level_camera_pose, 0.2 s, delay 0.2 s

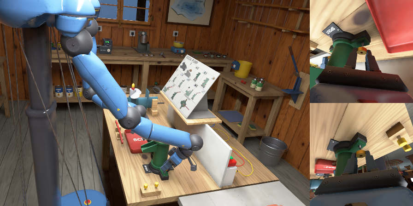R 136 769 977, -49 84 23, -42 0 -91, 27. L 89 768 1133, 49 84 -23, 42 0 91, 28. Base. Camera 1623, 4 40 91, 99 -11 0
R534692494451584523458500409027 L522692533549584477542500591028 B500500500

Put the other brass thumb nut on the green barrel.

R534694494451584522458500409001 L523694533550584477542500591000
